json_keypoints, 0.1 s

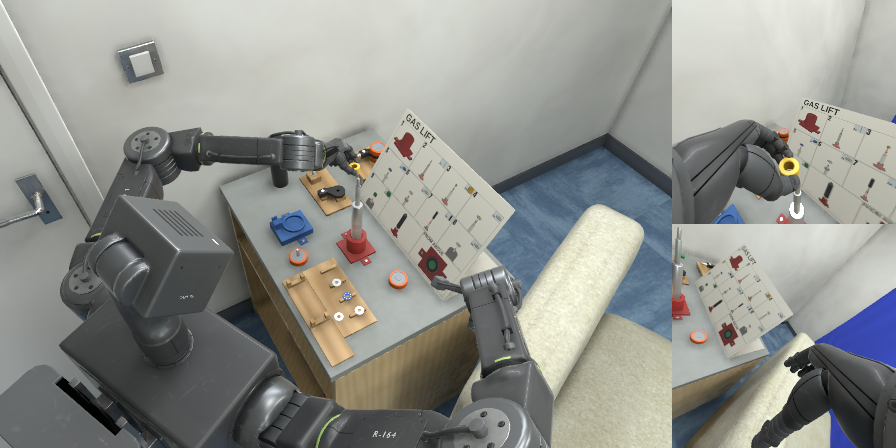R 466 -326 1046, 0 0 -100, 100 0 0, 81, tips 13 -10 103, 18 89 104, 3 90 105, -11 90 102, -24 88 86. L 644 71 1040, 35 -49 -80, -82 -58 0, 19, tips 13 -24 104, 20 -56 105, 6 -56 105, -8 -36 47, -18 -35 43. Base. Camera -88 -389 1865, 53 37 -77, 56 -83 -1
{"right": {"points": [466.6, -326.4, 1166.2, 416.0, -326.4, 1046.3, 516.6, -326.3, 1046.1], "thumb": [12.5, -10.3, 103.3], "index": [17.8, 89.0, 104.3], "middle": [3.3, 89.6, 105.3], "ring": [-10.6, 89.9, 102.2], "little": [-23.7, 87.8, 85.8]}, "left": {"points": [602.0, 130.7, 1135.8, 628.1, 60.3, 1040.2, 659.8, 82.6, 1040.3], "thumb": [12.7, -24.4, 104.2], "index": [19.8, -55.7, 105.3], "middle": [5.6, -55.8, 104.8], "ring": [-8.1, -35.6, 47.2], "little": [-18.2, -34.9, 43.1]}, "base": [0.0, 0.0, 0.000]}

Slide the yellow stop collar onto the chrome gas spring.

{"right": {"points": [466.4, -326.1, 1166.2, 415.9, -326.2, 1046.3, 516.5, -326.0, 1046.1]}, "left": {"points": [601.8, 119.5, 1126.9, 634.2, 53.1, 1031.5, 653.6, 66.8, 1031.6], "thumb": [13.7, -35.4, 101.1], "index": [19.0, -50.1, 103.6], "middle": [5.4, -50.7, 103.0], "ring": [-8.2, -34.9, 47.8], "little": [-18.0, -34.9, 43.2]}, "base": [0.1, 0.0, 0.000]}
